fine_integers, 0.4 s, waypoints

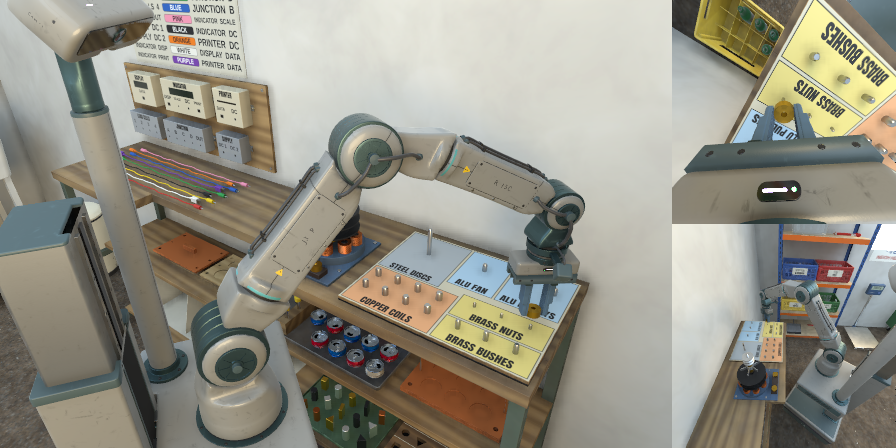R 628 -38 63, 0 0 -100, -96 29 0, 27. Base. Camera 78 -622 668, 23 84 -49, 96 -29 -4
62772,-3814,6286,18662,-25232,-38,2713,0,0,0

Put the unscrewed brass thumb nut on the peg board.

62892,-3891,5374,18671,-25213,39,1613,17,0,4
